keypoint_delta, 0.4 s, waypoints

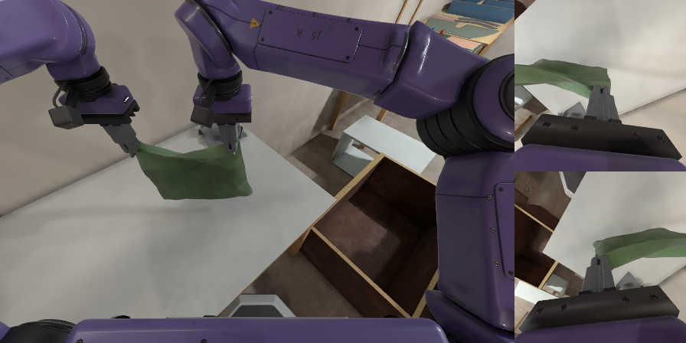R -57 290 306, 1 100 0, -100 1 0, 4. L -276 291 304, 0 100 0, -100 0 0, 3. Base. Head 0 52. Camera 1427, 0 78 62, 100 0 0

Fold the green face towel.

R500500500496500500505500500 L500500500505500500496500500 B500500500 E500500
